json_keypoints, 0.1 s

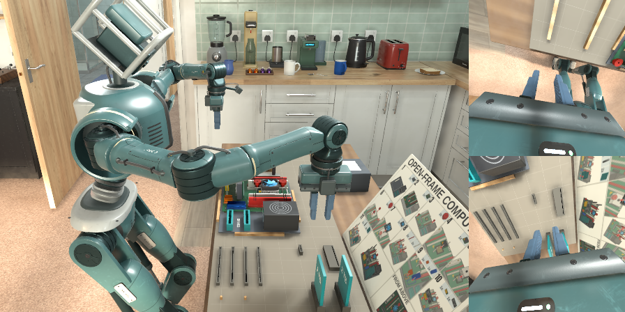R 566 -309 173, 0 1 -100, 100 0 0, 23. L 284 327 163, 0 0 -100, 0 -100 0, 31. Base. Camera 376 -1080 683, -2 91 -42, 100 2 0
{"right": {"points": [565.4, -309.5, 293.2, 544.2, -308.9, 173.2, 587.4, -308.8, 173.3]}, "left": {"points": [283.3, 327.7, 283.4, 283.6, 302.0, 163.5, 283.5, 352.7, 163.3]}, "base": [0.0, 0.0, 0.000]}

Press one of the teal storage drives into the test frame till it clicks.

{"right": {"points": [582.8, -358.9, 290.2, 562.0, -358.8, 170.1, 605.1, -358.7, 170.4]}, "left": {"points": [283.6, 327.7, 283.6, 283.6, 302.0, 163.7, 283.6, 352.7, 163.5]}}
